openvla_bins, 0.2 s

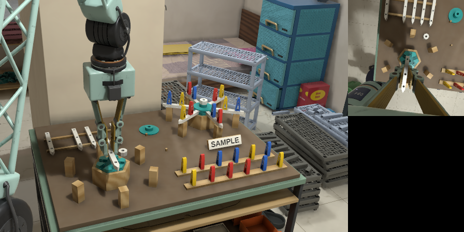R -181 83 1181, -6 88 47, 92 -12 36, 13. Base. Camera 1538, 5 -89 -45

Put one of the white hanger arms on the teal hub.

141 147 119 128 128 128 0 128 128 128
